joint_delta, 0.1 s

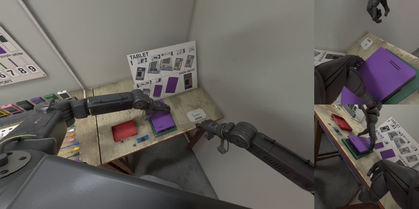R joints 25 59 -57 122 48 -44 6, 403 -148 63, 3 4 -100, 63 78 5, 16, tips 14 19 90, 14 60 92, 6 36 63, -9 33 55, -18 33 50. L joints 48 43 -77 102 57 -43 2, 470 82 39, -2 -2 -100, -55 83 -1, 81, tips 12 18 99, 18 -99 98, 3 -99 100, -11 -98 98, -24 -92 83. Torso joints 780. Base. Head 13 54. Camera 124 16 640, 57 13 -81, 22 -97 0

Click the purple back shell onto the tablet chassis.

R500500500500500500500501t500500500i500499500m500500499r500500500l500500499 L492497498488501514491500t499494502i500503502m500502501r500504502 B500500500
